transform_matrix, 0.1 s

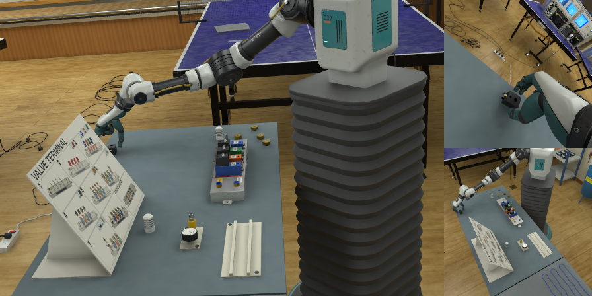R 454 -685 32, 1 0 -100, 77 -64 0, 41, tips 15 19 124, 24 75 126, 6 75 126, -10 40 66, -22 39 59. Base. Camera 1515 1155 795, -60 -71 -36, -74 67 -9
matrix: 0.642 0.766 0.007 0.454 0.766 -0.642 0.002 -0.685 0.006 0.004 -1.000 0.032; gripper: 0.041; thumb: 0.015 0.019 0.124; index: 0.024 0.075 0.126; middle: 0.006 0.075 0.126; ring: -0.010 0.040 0.066; little: -0.022 0.039 0.059
base: 0.000 0.000 0.000

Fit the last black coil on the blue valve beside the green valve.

matrix: 0.643 0.766 0.007 0.455 0.766 -0.643 0.001 -0.685 0.005 0.004 -1.000 0.028; thumb: 0.015 0.018 0.124; little: -0.021 0.039 0.059
